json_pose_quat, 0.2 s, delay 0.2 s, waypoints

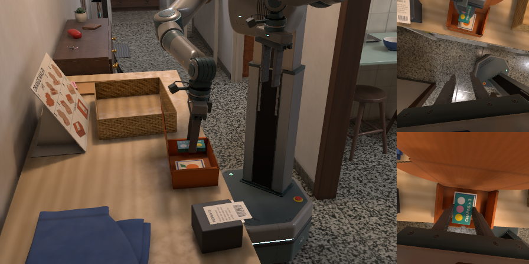R 688 94 110, 8 -11 -99, -74 -67 1, 54. L 471 254 301, 0 0 -100, -43 -90 0, 44. Base. Camera 1695 837 788, -73 -52 -45, -58 81 0
{"right": {"position": [0.688, 0.094, 0.110], "rotation": [0.033, 0.912, -0.405, 0.057], "gripper": 0.054}, "left": {"position": [0.471, 0.254, 0.301], "rotation": [0.000, 0.976, -0.218, 0.002], "gripper": 0.044}, "base": [0.000, 0.000, 0.000]}

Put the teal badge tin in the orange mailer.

{"right": {"position": [0.709, 0.111, 0.041], "rotation": [0.026, 0.917, -0.393, 0.065], "gripper": 0.044}, "left": {"position": [0.471, 0.253, 0.301]}, "base": [0.000, -0.001, 0.001]}
